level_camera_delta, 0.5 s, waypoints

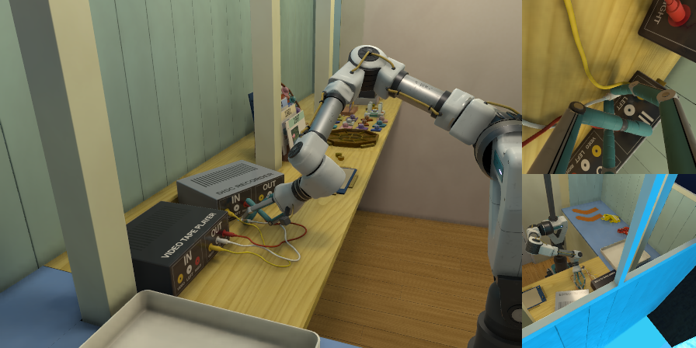R -49 538 1036, -65 62 44, -51 -79 35, 36, tips 0 52 156, 11 3 199, -9 5 199. Camera 553, -1 36 93, 100 3 0

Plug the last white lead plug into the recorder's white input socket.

R494480514504529504485t500500501i492498497m508499498
